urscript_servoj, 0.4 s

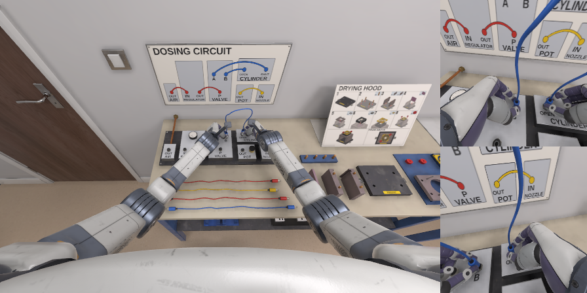R joints 27 11 -27 59 18 -27 58, 696 -116 62, 30 58 -75, 90 -43 3, 0, tips 16 38 124, 16 61 125, 6 45 63, -10 43 56, -22 42 51. L joints 30 -1 -38 56 -9 -32 85, 678 -26 67, 29 -56 -78, -91 -42 -4, 0, tips 16 -37 123, 16 -60 126, 7 -45 63, -11 -43 56, -22 -42 51. Torso joints 895. Base. Head 0 55. Camera 118 1 756, 58 0 -82, 0 -100 0
servoj([0.4752, 0.1870, -0.4678, 1.0334, 0.3100, -0.4697, 1.0140]) # right
rq_move(255) # right
set_thumb([0.016, 0.038, 0.124]) # right
set_index([0.016, 0.061, 0.125]) # right
set_middle([0.006, 0.045, 0.063]) # right
set_ring([-0.010, 0.043, 0.056]) # right
set_little([-0.022, 0.042, 0.051]) # right
servoj([0.5229, -0.0138, -0.6590, 0.9828, -0.1639, -0.5664, 1.4887]) # left
rq_move(255) # left
set_thumb([0.016, -0.037, 0.123]) # left
set_index([0.016, -0.060, 0.126]) # left
set_middle([0.007, -0.045, 0.063]) # left
set_ring([-0.011, -0.043, 0.056]) # left
set_little([-0.022, -0.042, 0.051]) # left
set_torso([0.895])
set_base([0.000, 0.000, 0.0000])
set_head([-0.0002, 0.9586])

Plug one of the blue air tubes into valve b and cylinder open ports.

servoj([0.4775, 0.1875, -0.4700, 1.0389, 0.3148, -0.4961, 1.0116]) # right
set_thumb([0.020, 0.070, 0.107]) # right
set_index([0.023, 0.026, 0.107]) # right
servoj([0.5241, -0.0148, -0.6631, 0.9770, -0.1441, -0.5857, 1.4740]) # left
set_thumb([0.019, -0.069, 0.107]) # left
set_index([0.023, -0.023, 0.106]) # left
set_torso([0.893])
